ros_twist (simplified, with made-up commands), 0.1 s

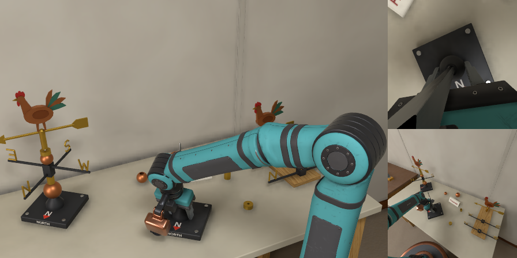R 525 6 36, 14 -35 -92, -92 -39 1, 57. Camera -389 770 992, 65 -59 -48, -67 -74 -1

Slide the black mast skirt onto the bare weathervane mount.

twist: {linear: {x: 0.000, y: 0.000, z: 0.000}, angular: {x: 0.00, y: 0.00, z: 0.00}}
gripper: {position: 0.080}
